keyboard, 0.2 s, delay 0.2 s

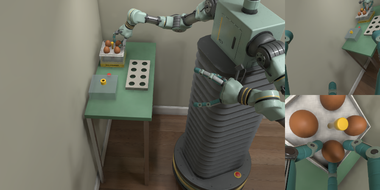R -169 1098 1575, -48 88 7, -21 -20 96, 42, tips 0 -29 147, 25 15 147, -25 15 147. L 217 734 785, -76 21 61, 64 17 75, 142, tips 0 82 147, 71 -41 147, -71 -41 147. Base. Camera 1217, -1 71 70, 100 1 0

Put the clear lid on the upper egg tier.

R> d2 r14 z2 middle 1 -1 -1
